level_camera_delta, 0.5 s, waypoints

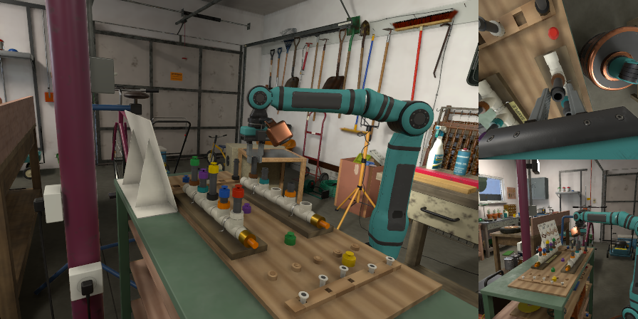R 69 226 1017, 0 100 0, 92 0 39, 31. Camera 376, 1 22 98, 100 -6 0

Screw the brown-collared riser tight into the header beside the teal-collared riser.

R500504500500632500469
